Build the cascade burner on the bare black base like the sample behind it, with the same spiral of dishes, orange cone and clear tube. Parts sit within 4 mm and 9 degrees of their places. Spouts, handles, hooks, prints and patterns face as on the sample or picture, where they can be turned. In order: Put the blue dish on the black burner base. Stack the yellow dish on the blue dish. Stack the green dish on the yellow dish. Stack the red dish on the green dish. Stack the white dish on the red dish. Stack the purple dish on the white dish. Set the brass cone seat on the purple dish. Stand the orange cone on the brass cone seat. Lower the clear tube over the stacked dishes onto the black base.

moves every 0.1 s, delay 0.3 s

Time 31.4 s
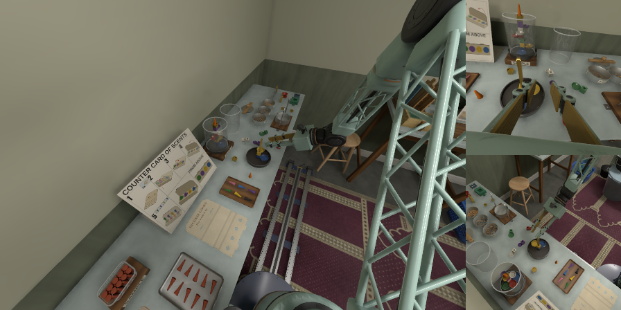C549 R557665431433556548559501581043e598507350

R507503545501520499500
R505504544501521499500
R504507543501520499500
R502510540501517499500
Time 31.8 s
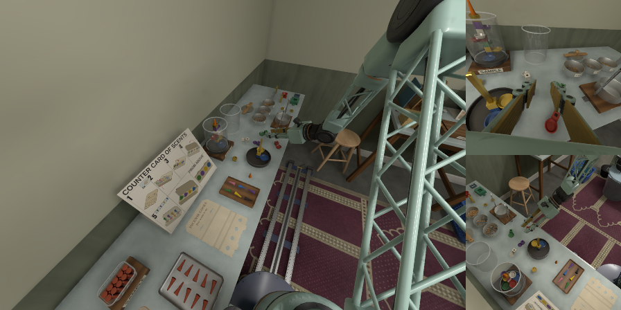C549 R560665450447556564578501563043e590508353

R500513533501512498500
R499514522501507498500
R498511512501504499500
hold
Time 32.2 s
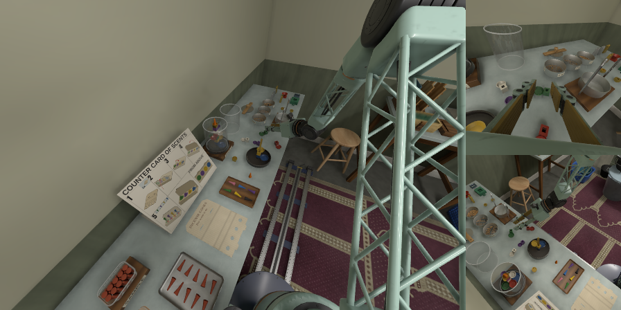C549 R562668467464556574590501543043e581513359

hold
hold
hold
R499508503
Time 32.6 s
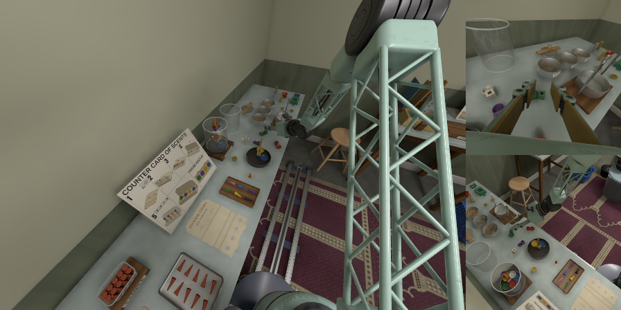C549 R561672472467556576592500539043e579516361

R498515506
R496523509
R496525509
R497522508
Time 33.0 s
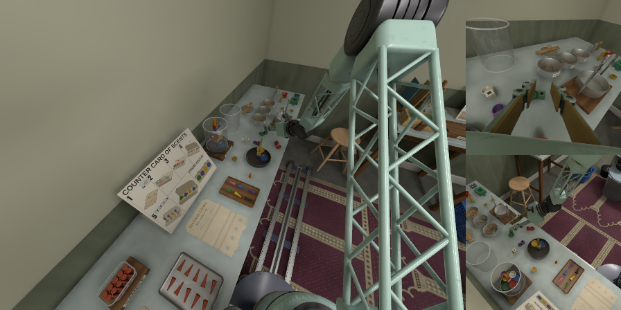C549 R561674472468556576592500539043e579519363

R498516506
R499507503
hold
hold
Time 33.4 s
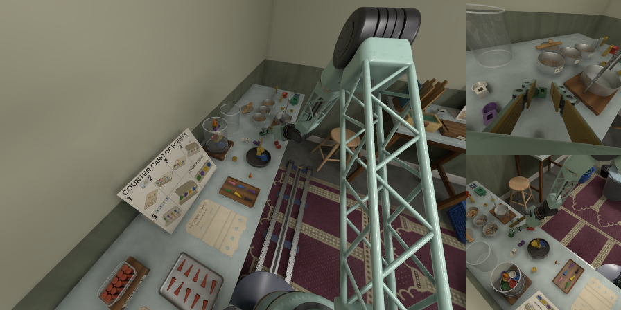C549 R560683476468556576592500539043e578527367

R500500500500500500469
R500500500
hold
hold
